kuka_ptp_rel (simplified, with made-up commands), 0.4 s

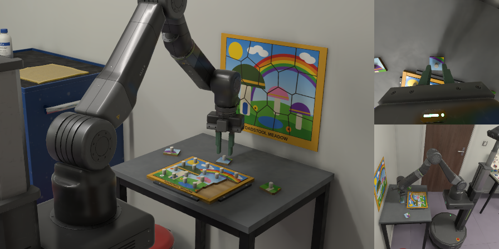R joints -10 54 74 0 51 -12, 635 34 842, 0 0 -100, 38 -93 0, 27. Torso joints 459. Base. Camera -597 -908 1454, 70 63 -32, 67 -74 1

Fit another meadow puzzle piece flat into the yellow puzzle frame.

PTP_REL {A1 0.04, A2 1.50, A3 0.31, A4 -0.01, A5 -1.81, A6 -0.03}
